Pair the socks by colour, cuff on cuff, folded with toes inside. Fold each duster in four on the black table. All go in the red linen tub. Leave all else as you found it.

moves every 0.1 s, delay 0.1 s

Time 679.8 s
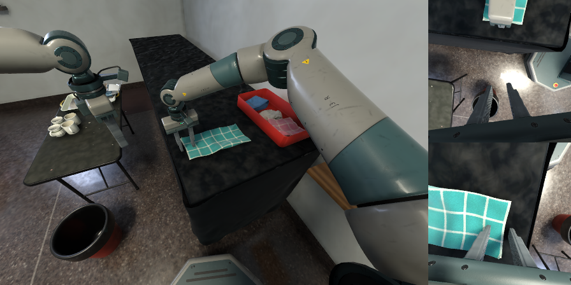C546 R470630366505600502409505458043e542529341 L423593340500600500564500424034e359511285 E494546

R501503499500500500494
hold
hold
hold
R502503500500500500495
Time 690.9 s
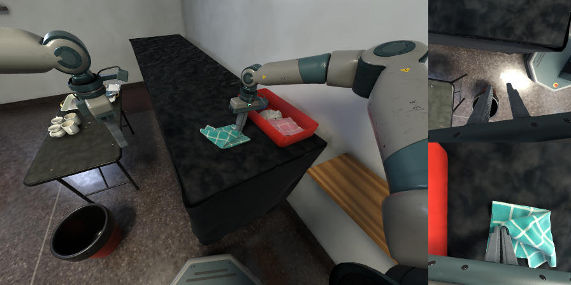C546 R530626389491600497408490461002e596533337 L423593340500600500564500424034e359512285 E494546

R503501500501500496513
R504501501502500495500
R505501501503500495508
R506500502503500495500
R507500502502500495500
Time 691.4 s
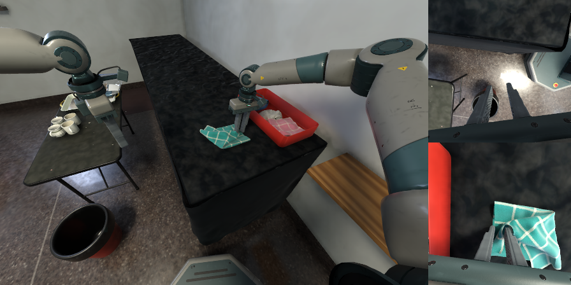C546 R531627390496600498408495461023e595532337 L423593340500600500564500424034e359512285 E494546

R508500503502500496500
R510500503
R511500503
R513500504
R513500504
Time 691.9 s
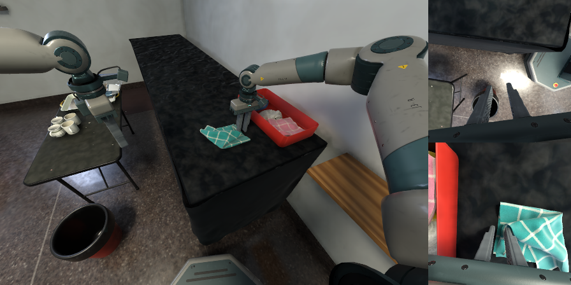C546 R534627391500600500408500461023e594532337 L423593340500600500564500424034e359512285 E494546

R513500505
R511500504
R509498503
R506491501
R503481500
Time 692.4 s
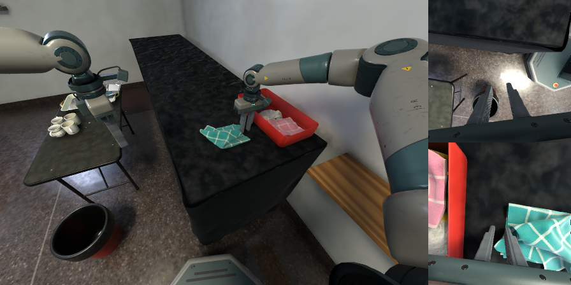C546 R538627393500600500408500461023e597532336 L423593340500600500564500424034e359512285 E494546

R501468499e498483497
R500459499
R500456499
R500461498500499500504
R500472498500495500500
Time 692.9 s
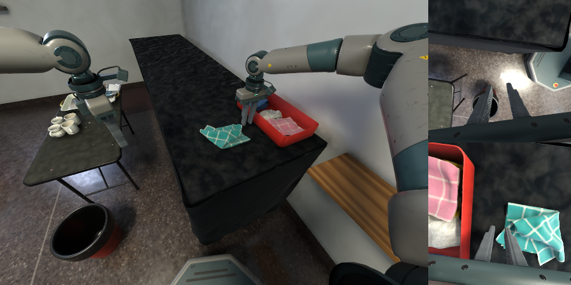C546 R539616393500600501408500461023e597526335 L423592340500600500564500424034e359511285 E494546

R499482497499489499503
R497490496499484500500
R494493494500482500503
R493495492500481500500
R491496490500481500503
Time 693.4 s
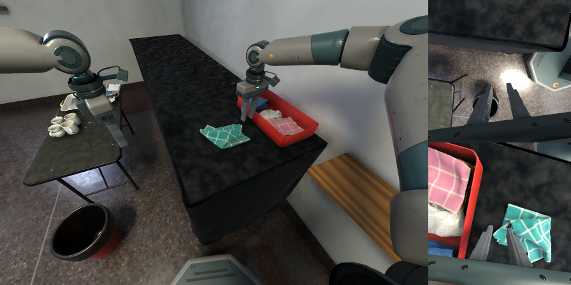C546 R538608392500600500415500447034e598523334 L423592340500600500564500424034e359511285 E494546

R489496488500480500500
R487497487500480500503
R486498485500480500500
R486499485500482500500
R490499488500487500500
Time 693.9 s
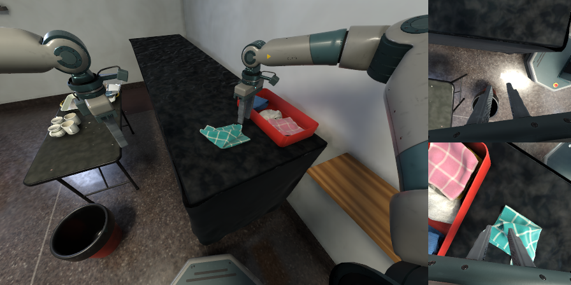C546 R533607388500600500430500428040e597523334 L423592340500600500564500424034e359512285 E494546

hold
hold
hold
hold
R491501503500493500500e488501505
R481503507500487500500
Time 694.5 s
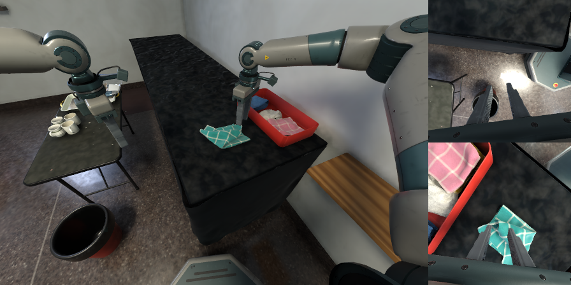C546 R531607386500600500439500421040e597523334 L423592340500600500564500424034e359512285 E494546

R473505511499482500500
R470506513499480500497
R469506513499479500500
R470507513500479500500
R469506513500479501500
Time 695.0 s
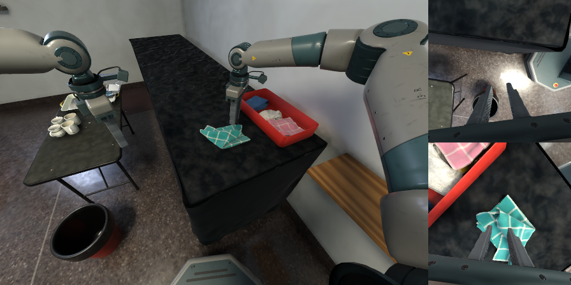C546 R523609389500600499455499411036e587525338 L423593340500600500564500424034e359512285 E494546

R469506513500479501500
R470506513500479501500
R470506513500479500497
R470506513500479500497
R469506513500479500500
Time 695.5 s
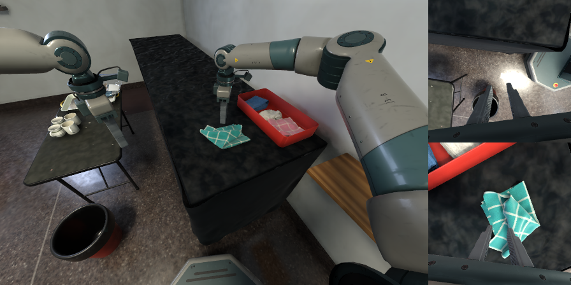C546 R510612395500600498484498401033e574531342 L423593340500600500564500424034e359512285 E494546

R470507513500479500500
R470506513500479501500
R470506513500479501500
R471506512500480501500
R479504508500485500500
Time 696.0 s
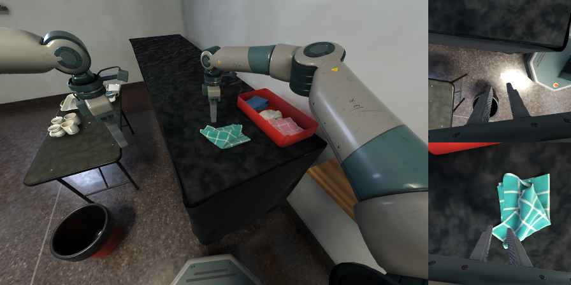C546 R498615401500600497513497401034e559536344 L423593340500600500564500424034e359512285 E494546

hold
R496500501
hold
hold
hold
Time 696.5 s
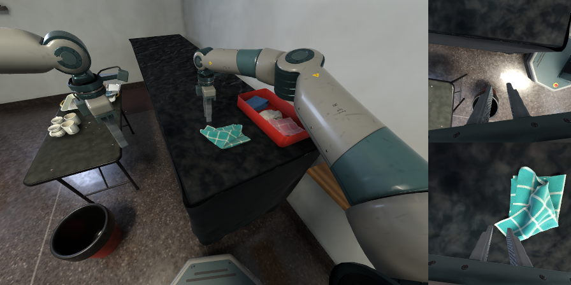C546 R493616403501600497526497403034e552539344 L423593340500600500564500424034e359512285 E494546

R500506500
R500512501
R500518501
R500519501
R500519501
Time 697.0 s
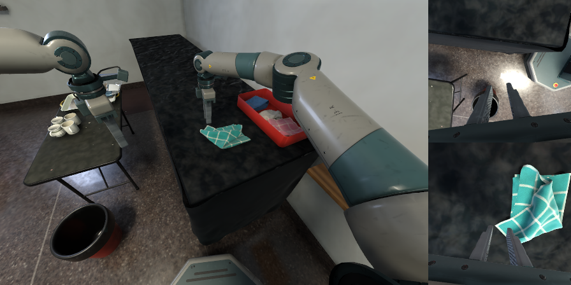C546 R492619403501600497526497403034e551541344 L423593340500600500564500424034e359512285 E494546

R500517500
R500515500
R501514500
R501512499
R501511499
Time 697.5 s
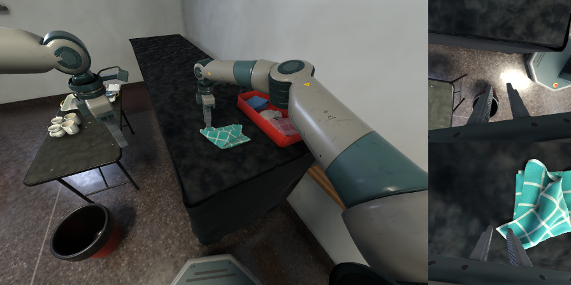C546 R492627404501600497526497403034e550545345 L423593340500600500564500424034e359512285 E494546

R501509499
R501507499
hold
R501502499
hold
R501501499500500500495
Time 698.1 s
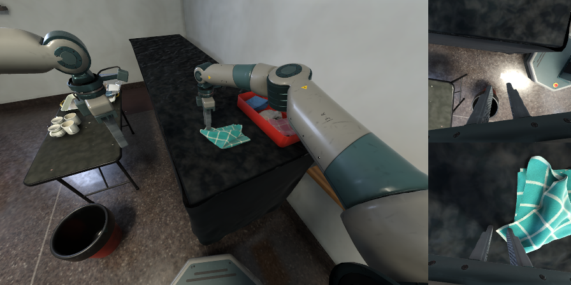C546 R492630404501600497526497403034e549547345 L423593340500600500564500424034e359512285 E494546

hold
R502501499
hold
R502501498501500500495
hold
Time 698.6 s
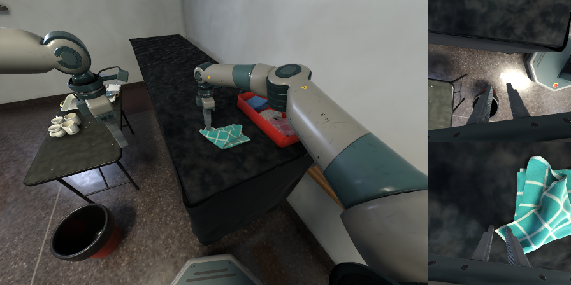C546 R492630404501600497526496403025e549548345 L423593340500600500564500424034e359512285 E494546

R502501497501500500493
R502501496
R502501495500500501495
R503502494
R502502494500500501497
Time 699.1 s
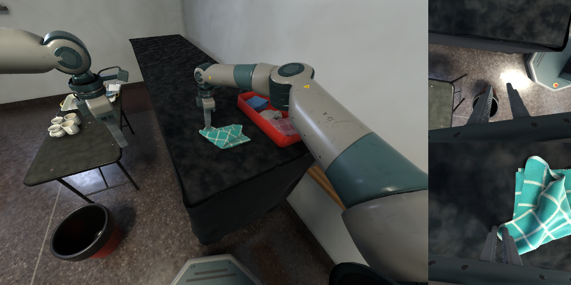C546 R492630403501600497526497403013e550547345 L423593340500600500564500424034e359512285 E494546

R502502494500500500500
R502502494500500500497
R502502494
R502502495
hold
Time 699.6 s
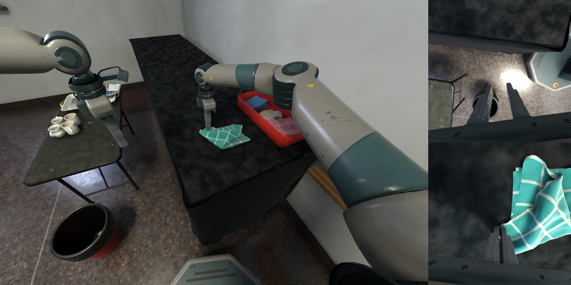C546 R492630402501600498526497403004e553546345 L423593340500600500564500424034e359512285 E494546

hold
hold
R502502497500500500495
hold
hold
hold
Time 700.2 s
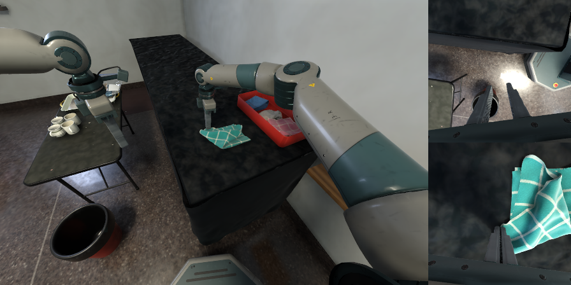C546 R493630401501600498526498403002e554546345 L423593340500600500564500424034e359512285 E494546

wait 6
R504494498500502500500
R507486499500504500500e501491500
R510479501501505500500
R511475502501505500500
R511476501501505500500
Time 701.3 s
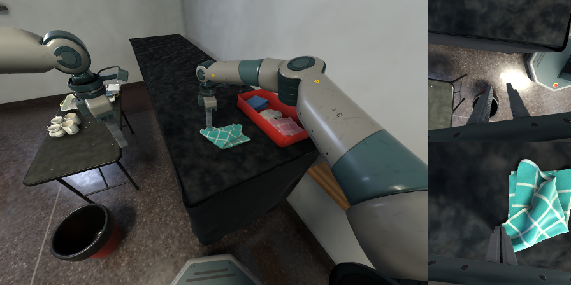C546 R494626401501600498522498403002e555543345 L423593340500600500564500424034e359511285 E494546

R512478501501505500500
R513481501501505500500
R514483500501505501500
R515485499501507501500
R516487498501510500500
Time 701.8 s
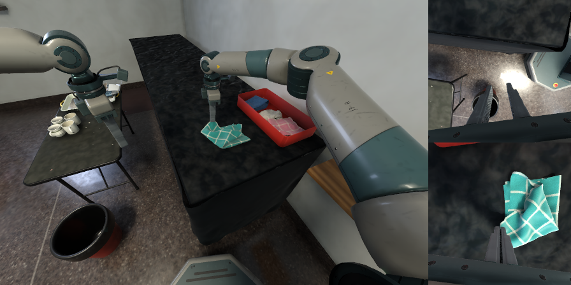C546 R498619402501600500516499401002e560538344 L423592340500600500564500424034e359511285 E494546

R518488498500512500500
R520489497500513500500
R522490495500513500500
R523492493500513500500
R524493492500513500500
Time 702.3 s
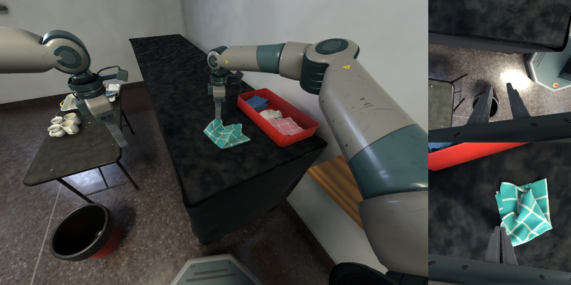C546 R506614401500600500500500400002e567534343 L423592340500600500564500424034e359511285 E494546

R523494492500513500500
R522495491500513500500
R520496490499513500500
R519498489499514500500
R517500487499515500500
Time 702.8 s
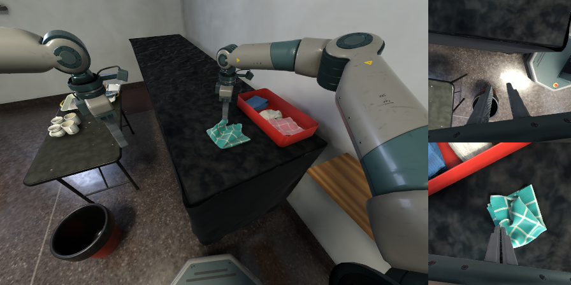C546 R514613398500600500483500402002e576531342 L423592340500600500564500424034e359512285 E494546

R517502486500516500500
R516503484500516500500
R515505484500516500500e517495495
R514506485500516500500
R512507489500516500500
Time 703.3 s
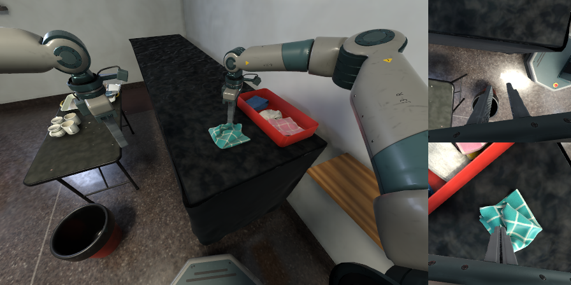C546 R520614393500600500462500407002e584529340 L423593340500600500564500424034e359512285 E494546

R510507493500515500500
R509507498499510501500
R508507501498504501500
R507507505497499502500
R506508508497497502500
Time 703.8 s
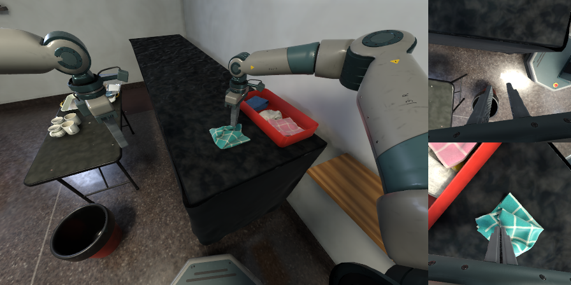C546 R523617391500600499449499414002e588529339 L423593340500600500564500424034e359512285 E494546

R506508511497496502500
R505509513497496502500
R504508514497495502500
R504509513498495502500
R504508512498496501500
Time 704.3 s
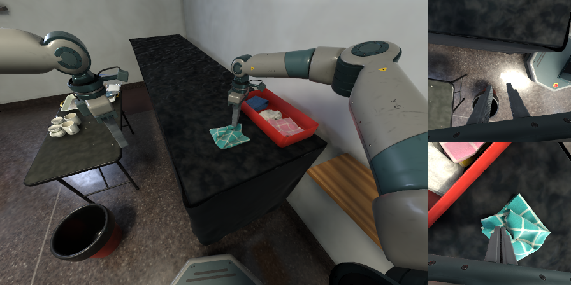C546 R525621396497600494454493411002e586534340 L423593340500600500564500424034e359512285 E494546

R504508511498496501500
R503508511498497501500
R502508511498497501500
R502508511498497501500
R502508510498497501500
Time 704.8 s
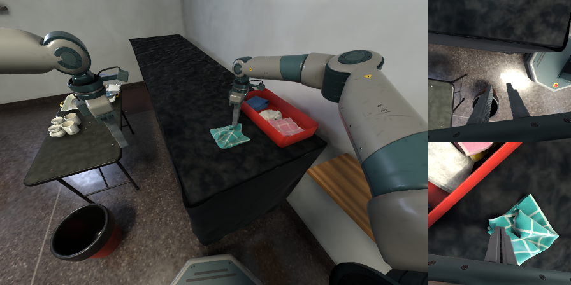C546 R526624400496600491458490410002e583539342 L423593340500600500564500424034e359512285 E494546

R502506507
hold
hold
hold
hold
R501499501501500500510
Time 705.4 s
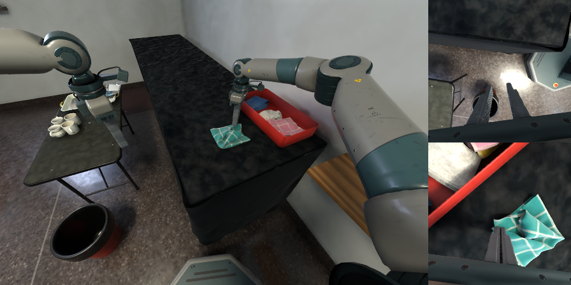C546 R527626403495599489461488409002e580542343 L423593340500600500564500424034e359512285 E494546

R502500503502500499514
R503500504503500499500
R503501505504500498508
R503501505504500498500
R503501505504500498500
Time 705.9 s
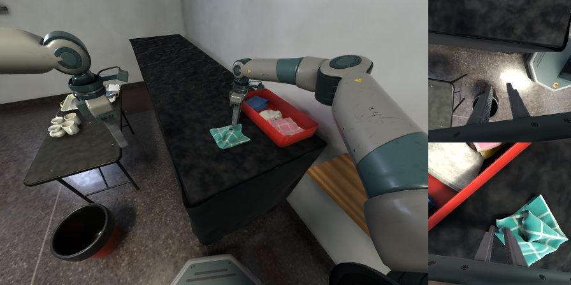C546 R527627405497600492461492408024e580542343 L423593340500600500564500424034e359512285 E494546

R503500505503500499500
R504500506
R504500506
R504500506
R503500506
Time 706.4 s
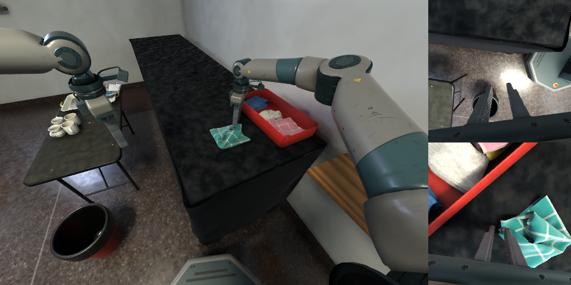C546 R528627407498600495461495408024e579542343 L423593340500600500564500424034e359512285 E494546

R503500506
R503500505
R502498503
R502490501
R501480500
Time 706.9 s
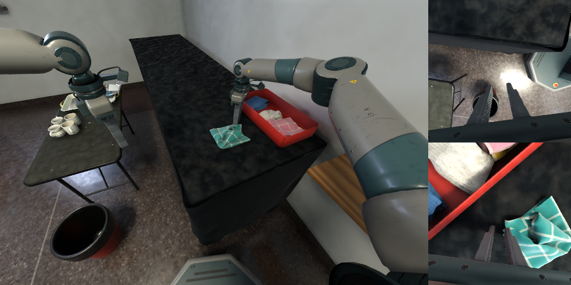C546 R529628410498600495461495408024e578543343 L423593340500600500564500424034e359512285 E494546

R501467500
R501458499
R500457499
R500461498500499500503
R500474497500493500500
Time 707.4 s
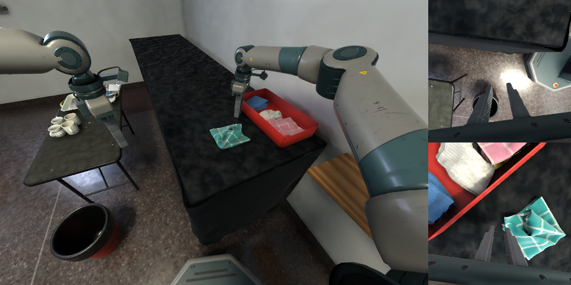C546 R530616410498600496461495408024e578537342 L423593340500600500564500424034e359512285 E494546

R500484496501486500503
R500493493501480500500
R500496490501477500503e504496498
R499497485501476500500
R498497482502476500503
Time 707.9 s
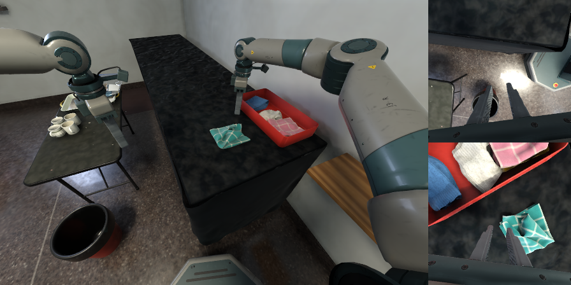C546 R529610408499600496481496402033e580533341 L423593340500600500564500424034e359512285 E494546

R497498478502476500500
R497498475501476500503
R497498472501477500500
R495498470501477500500
R495499467501477500500
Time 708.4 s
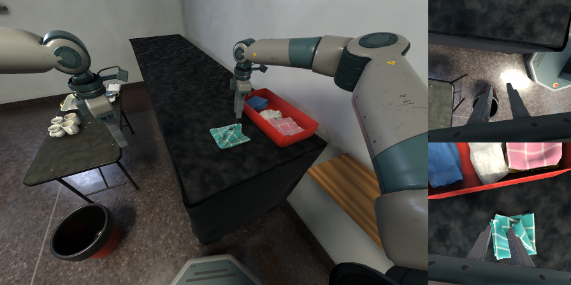C546 R528609399500600498513498401039e586530339 L423593340500600500564500424034e359512285 E494546

R494499465501476500505
R494499462501476500500
R494499463501477501500
R496499471500483501500
hold
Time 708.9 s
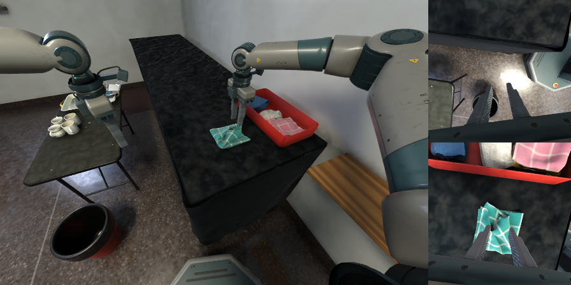C546 R525609386500600501543501410044e593528337 L423593340500600500564500424034e359512285 E494546

hold
R500499497
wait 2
R502504500500497500500e496501502
R503509502500493500503
R504513503500490500500
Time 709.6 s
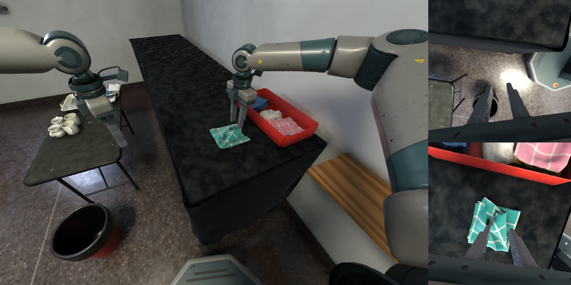C546 R525609383500600500548500412044e595528336 L423593340500600500564500424034e359512285 E494546

R505515503500488500500
R505515503500488500500
R504515502500488500500
R503515501500488500500
R502515501501489500500
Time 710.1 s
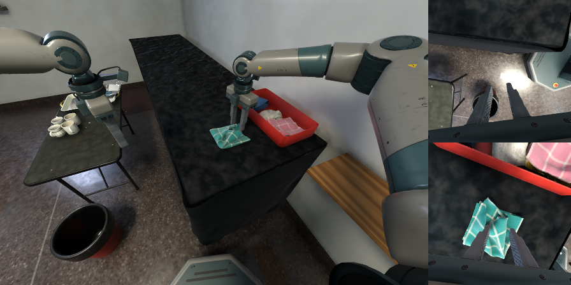C546 R526615385500600500561500420047e595532337 L423593340500600500564500424034e359512285 E494546

R501516500501492500500
R501517500
R501517499500498500500
R501517499
R501514499
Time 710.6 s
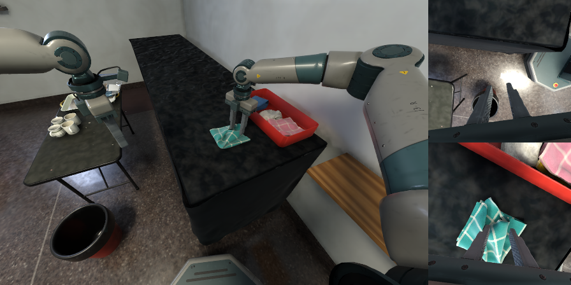C546 R527621385500600500568500427047e595536337 L423593340500600500564500424034e359512285 E494546

R500511499
R500506500
hold
hold
R501500499500500500493
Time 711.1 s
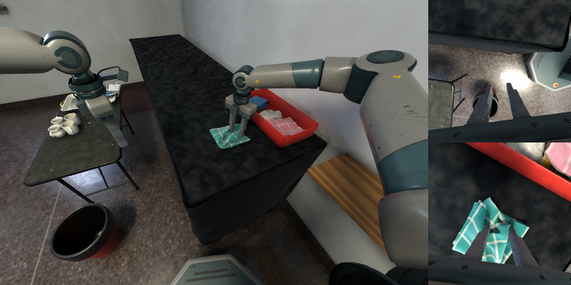C546 R527626385500600500569500427047e595538338 L423593340500600500564500424034e359512285 E494546

hold
hold
hold
R500499499500500500490
R500499499500500500490
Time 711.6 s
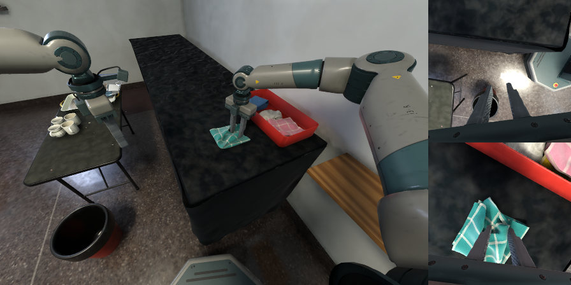C546 R527626385500600500569500427040e595538338 L423593340500600500564500424034e359512285 E494546

hold
hold
R501499499500500500493
hold
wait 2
R500499499500500500491
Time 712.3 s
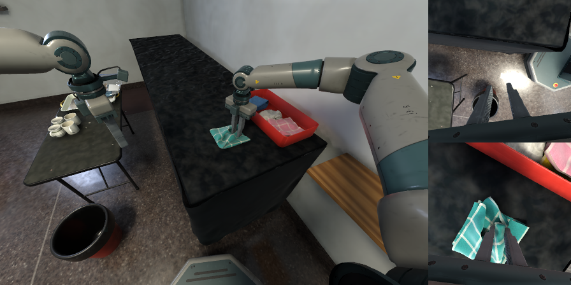C546 R527626385500600500569500427023e595538338 L423593340500600500564500424034e359512285 E494546

hold
hold
hold
R501499499501500500495
hold
hold
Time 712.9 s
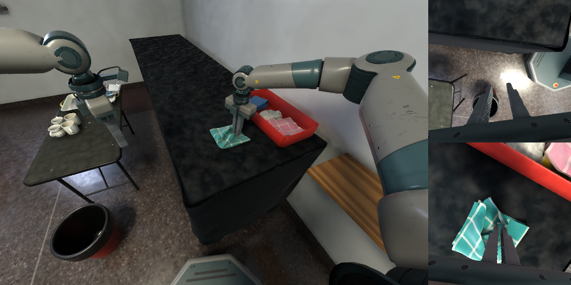C546 R527626385500600500569500427008e595538338 L423593340500600500564500424034e359512285 E494546

hold
R500499499
R500499499500500500495
hold
hold
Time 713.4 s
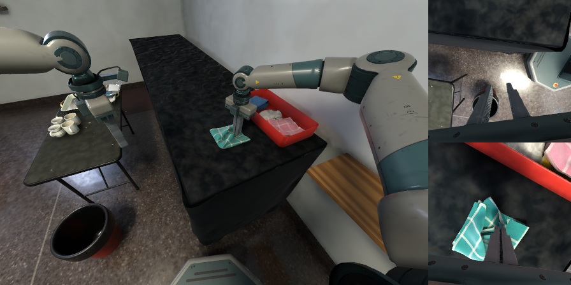C546 R527626385500600500569500427002e595538338 L423593340500600500564500424034e359512285 E494546

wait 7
R502496499500502500500
R503492498500504500500
R504489497500506500500
R504489496500506500500
R505491496500507500500
R505493495500507501500
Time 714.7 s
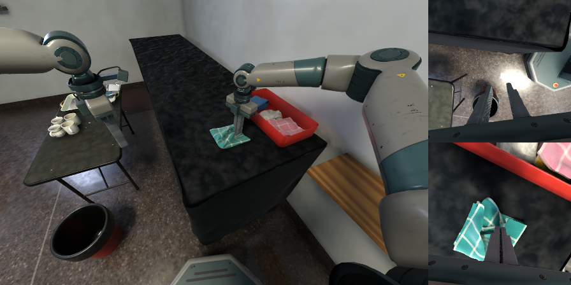C546 R528623385500600500565500424002e596537337 L423593340500600500564500424034e359512285 E494546

R506495495501507501500
R507497494502507502500
R508498493502507502500
R509499492503507502500
R509499492503507502500
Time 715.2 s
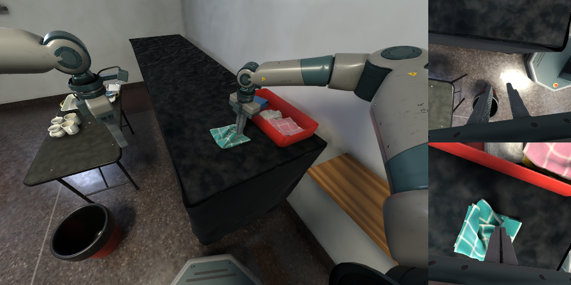C546 R529622383499600501558502419002e600535336 L423593340500600500564500424034e359512285 E494546

R509499491503508502500e514497493
R510499491503508502500e513495493
R509499490503508502500e513496493
R509499491503507502500
R508499491503507502500
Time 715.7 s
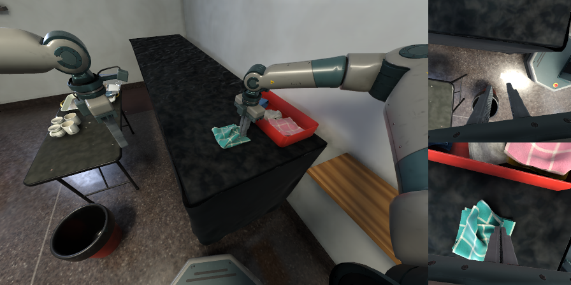C546 R533622380497600506549507413002e606534333 L423593340500600500564500424034e359512285 E494546

R507500492504506502500
R506501492504506502500
R505503493505505502500
R505505493505505503500
R505507493506504503500
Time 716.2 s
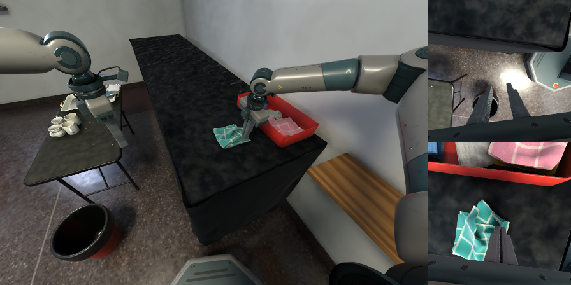C546 R535622377495599511542512410002e611534330 L423593340500600500564500424034e359512285 E494546

R504508494506504503500
R502506495
R501503497
hold
hold
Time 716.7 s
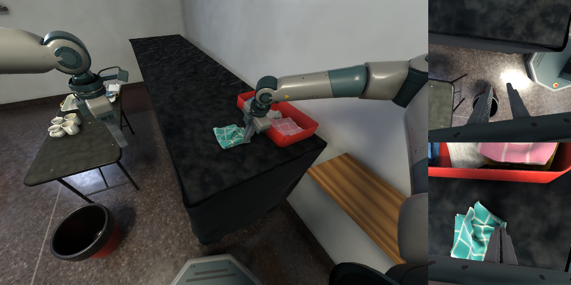C546 R537625376493598518537520409002e615535327 L423593340500600500564500424034e359512285 E494546

hold
R501500497498500499510
R502501495497500499514
R502502494495500498500
R502502494495500498507
R502502494494500498500
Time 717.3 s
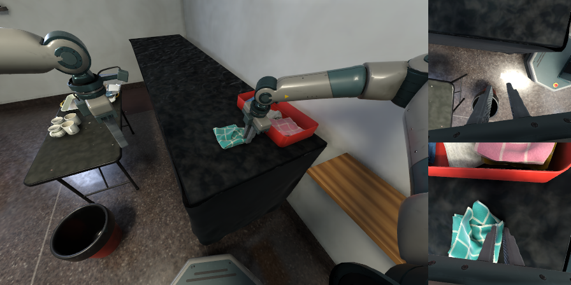C546 R537626375493598517536518409016e615536328 L423593340500600500564500424034e359512285 E494546

R502501493495500498500
R503501493496500498500
R503501493
R503500493
R503500493
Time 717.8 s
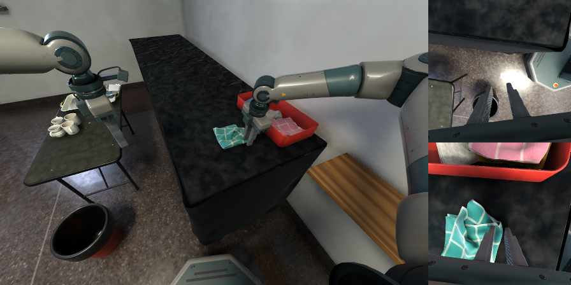C546 R538627372496599510537510408023e614536329 L423593340500600500564500424034e359512285 E494546

R503500494
R502500494
R502500495
R501498496
R501490497
